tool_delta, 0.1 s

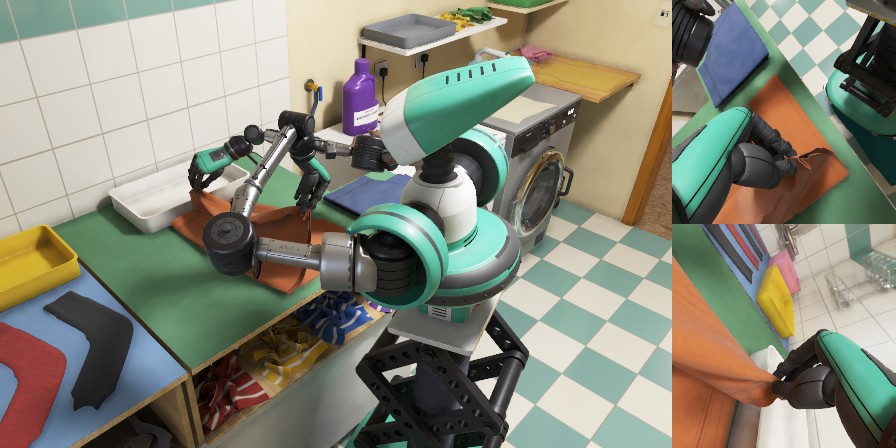R -390 797 1386, -51 85 15, -70 -30 -65, 0, tips 16 43 125, 22 56 127, 5 50 126, -13 47 122, -28 49 110. L -69 709 1136, -32 91 -27, -64 -41 -65, 0, tips 16 -38 125, 22 -51 126, 4 -50 127, -13 -47 122, -28 -49 110. Base. Camera 1791, 0 55 83, 100 0 0

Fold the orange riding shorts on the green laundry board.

R502487504498501501500t501522491i499483494m500492496r500500500l500500500 L499474505497500499500t506454471i496528485m501517490r500499500l500499500 B500500500
